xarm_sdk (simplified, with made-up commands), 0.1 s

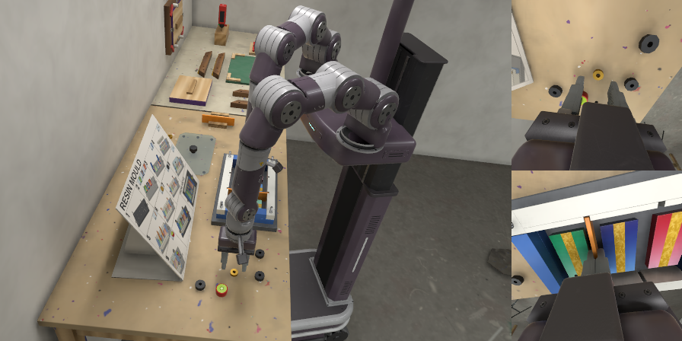R 313 38 49, 0 0 -100, -25 -97 0, 5. L 405 321 49, 0 0 -100, -97 26 0, 44. Base. Camera 582 977 922, -23 -75 -62, -97 21 11
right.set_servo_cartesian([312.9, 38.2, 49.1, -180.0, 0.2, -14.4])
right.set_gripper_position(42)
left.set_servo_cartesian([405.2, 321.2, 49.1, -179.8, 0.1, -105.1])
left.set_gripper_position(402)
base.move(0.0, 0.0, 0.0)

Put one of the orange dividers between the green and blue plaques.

right.set_servo_cartesian([312.8, 38.6, 49.3, -180.1, 0.4, -14.4])
right.set_gripper_position(4)
left.set_servo_cartesian([404.6, 320.6, 47.0, -179.7, 0.1, -105.1])
base.move(-0.2, -0.1, 0.0)
